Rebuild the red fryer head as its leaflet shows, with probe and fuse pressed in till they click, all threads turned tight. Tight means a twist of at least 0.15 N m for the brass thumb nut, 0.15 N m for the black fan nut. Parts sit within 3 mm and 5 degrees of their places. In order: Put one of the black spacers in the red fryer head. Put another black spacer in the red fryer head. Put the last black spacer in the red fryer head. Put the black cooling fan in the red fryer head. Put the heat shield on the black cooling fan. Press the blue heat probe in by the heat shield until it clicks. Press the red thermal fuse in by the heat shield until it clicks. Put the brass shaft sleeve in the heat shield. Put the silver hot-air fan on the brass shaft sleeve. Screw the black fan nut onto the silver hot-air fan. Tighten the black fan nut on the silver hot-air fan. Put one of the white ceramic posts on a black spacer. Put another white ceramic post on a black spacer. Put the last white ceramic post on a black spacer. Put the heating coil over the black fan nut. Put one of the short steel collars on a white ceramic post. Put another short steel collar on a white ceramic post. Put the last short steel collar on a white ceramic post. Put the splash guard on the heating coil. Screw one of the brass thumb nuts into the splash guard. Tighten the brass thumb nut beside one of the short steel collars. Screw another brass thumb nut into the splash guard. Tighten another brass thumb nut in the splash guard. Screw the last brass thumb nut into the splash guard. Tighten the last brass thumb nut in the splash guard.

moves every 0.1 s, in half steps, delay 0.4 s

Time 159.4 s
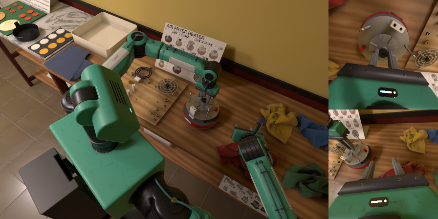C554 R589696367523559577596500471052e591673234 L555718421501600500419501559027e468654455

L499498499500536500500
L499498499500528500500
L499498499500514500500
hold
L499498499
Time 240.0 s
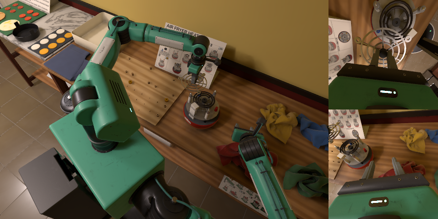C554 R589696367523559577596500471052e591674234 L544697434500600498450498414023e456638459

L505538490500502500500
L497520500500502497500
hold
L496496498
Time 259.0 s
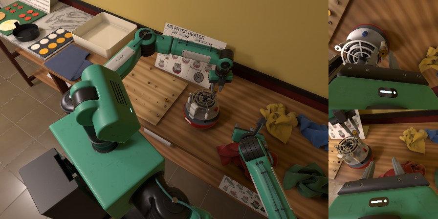C554 R589696367523559577596500471052e591673234 L570711433501600501597499522031e478644447

L497498500500456500500
hold
hold
L497498500501500499469
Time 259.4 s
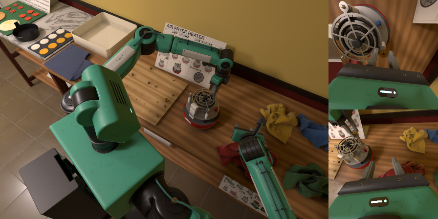C554 R589696367523559577596500471052e591674234 L570710433499600502551499586031e479641446

hold
hold
hold
L496498498499526499500
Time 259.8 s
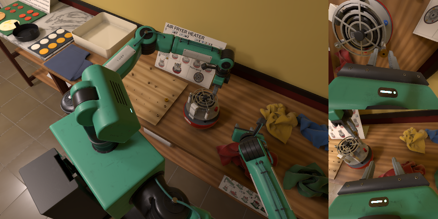C554 R589696367523559577596500471052e591674234 L570710433499600502541499591031e479641446

L496498498500570500500e501508501
L496498498500602500500
L496498498499612501500
L496498498499614501500e501514501
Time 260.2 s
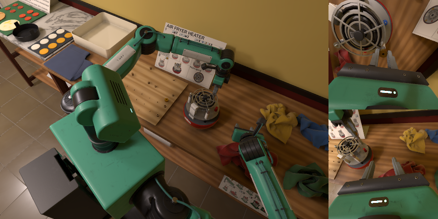C554 R589696367523559577596500471052e591674234 L570710433500600502542498591024e478642446

L496498498500614500500
L497498497500614500500
L497498497501614501500e507518499
L497498497500614500500
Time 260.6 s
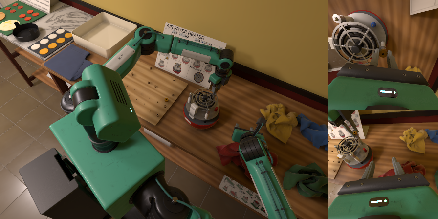C554 R589696367523559577596500471052e591673234 L570710433501600501591498541024e478644447

L497500497499614501500e506512498
L497500497500614503500
L497500497500614500500
L497500497500614500500e509516498
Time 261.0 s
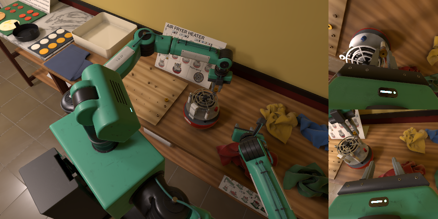C554 R589696367523559577596500471052e591673234 L570710433502600501592498460024e477647448

L497500497500614500500
L497500497500614500500
L497500497500614500500e507512496
L497500497500614500500
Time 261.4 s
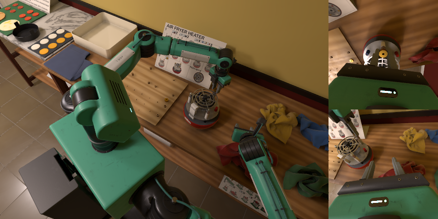C554 R589696367523559577596500471052e591673234 L570710433502600499532499405024e477649449

L497500497501614501500e512506492
L496500496501614501500
L496500496500614500500
L496500496499614501500e509510495
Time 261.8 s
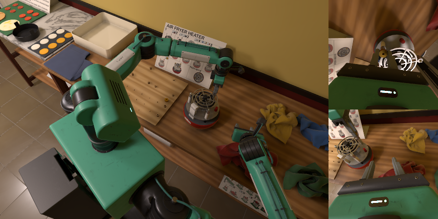C554 R589696367523559577596500471052e591673234 L570710433500600498452499412024e477651449

L496500496499614501500
L496500496499614501500e509508495
L496500496499614501500
L495500497499614501500e507506496
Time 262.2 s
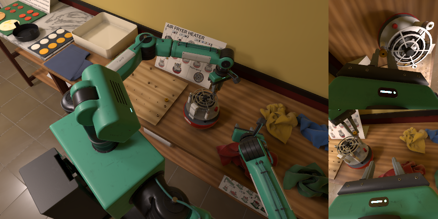C554 R589696367523559577596500471052e591673234 L570710433499600499403499476024e478652448

L495500497500614503500
L495500497501614501500e507504496
L495500497501614501500
L495500497500590503500
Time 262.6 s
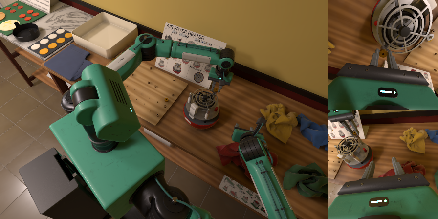C554 R589696367523559577596500471052e591673234 L570711433499600500417499555024e478653448

L495500497501546501500
hold
hold
L495500497501498501510
